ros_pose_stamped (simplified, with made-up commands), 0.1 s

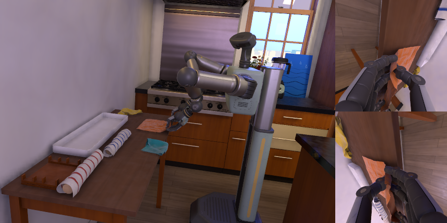R 472 -71 36, 67 10 -74, -75 10 -66, 0, tips 0 -10 145, 23 -6 144, 0 6 149, -23 -4 145. L 476 122 37, 68 -12 -73, 74 11 67, 0, tips 0 9 145, 23 5 144, 0 -6 148, -23 4 145. Base. Camera 324 1575 545, 11 -96 -27, -99 -14 8
right_pose: {position: {x: 0.4718, y: -0.0712, z: 0.0362}, orientation: {x: -0.639, y: 0.679, z: -0.206, w: 0.297}}
right_gripper: {position: 0.0000}
right_thumb: {thumb_x: 0.0000, thumb_y: -0.0100, thumb_z: 0.1447}
right_index: {index_x: 0.0230, index_y: -0.0056, index_z: 0.1442}
right_middle: {middle_x: 0.0000, middle_y: 0.0057, middle_z: 0.1487}
right_ring: {ring_x: -0.0230, ring_y: -0.0037, ring_z: 0.1447}
left_pose: {position: {x: 0.4763, y: 0.1221, z: 0.0372}, orientation: {x: 0.637, y: 0.676, z: 0.202, w: 0.311}}
left_gripper: {position: 0.0000}
left_thumb: {thumb_x: 0.0000, thumb_y: 0.0089, thumb_z: 0.1448}
left_index: {index_x: 0.0230, index_y: 0.0050, index_z: 0.1440}
left_middle: {middle_x: 0.0000, middle_y: -0.0056, middle_z: 0.1483}
left_ring: {ring_x: -0.0230, ring_y: 0.0039, ring_z: 0.1448}
base: {forward: 0.0000, left: 0.0000, turn_left: 0.000}

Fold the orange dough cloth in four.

right_pose: {position: {x: 0.4827, y: -0.0731, z: 0.0481}, orientation: {x: -0.646, y: 0.683, z: -0.187, w: 0.283}}
right_thumb: {thumb_x: 0.0000, thumb_y: -0.0001, thumb_z: 0.1406}
right_index: {index_x: 0.0230, index_y: -0.0053, index_z: 0.1444}
right_middle: {middle_x: 0.0000, middle_y: -0.0054, middle_z: 0.1444}
right_ring: {ring_x: -0.0230, ring_y: -0.0046, ring_z: 0.1442}
left_pose: {position: {x: 0.4870, y: 0.1214, z: 0.0489}, orientation: {x: 0.646, y: 0.680, z: 0.187, w: 0.294}}
left_gripper: {position: 0.0003}
left_thumb: {thumb_x: 0.0000, thumb_y: -0.0017, thumb_z: 0.1394}
left_index: {index_x: 0.0230, index_y: 0.0053, index_z: 0.1438}
left_middle: {middle_x: 0.0000, middle_y: 0.0053, middle_z: 0.1436}
left_ring: {ring_x: -0.0230, ring_y: 0.0055, ring_z: 0.1440}
base: {forward: -0.0001, left: -0.0001, turn_left: 0.000}
